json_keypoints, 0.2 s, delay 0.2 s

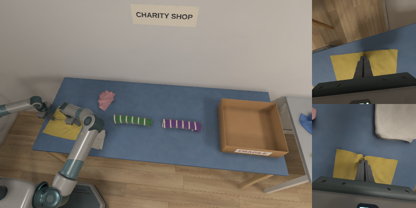R 627 -87 833, 0 0 -100, -99 14 0, 2. L 658 146 833, 0 0 -100, 99 -14 0, 2. Base. Camera 3 -807 2245, 53 7 -85, 10 -99 -2
{"right": {"points": [626.5, -86.6, 953.2, 637.7, -88.3, 833.2, 615.7, -85.3, 833.2]}, "left": {"points": [657.8, 145.6, 953.2, 669.0, 144.3, 833.2, 647.4, 147.2, 833.1]}, "base": [0.0, 0.0, 0.000]}

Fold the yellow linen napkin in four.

{"right": {"points": [626.4, -86.6, 959.9, 639.2, -88.6, 840.0, 614.1, -85.2, 839.9]}, "left": {"points": [658.2, 145.6, 958.8, 668.1, 144.2, 838.8, 648.3, 146.9, 838.8]}}
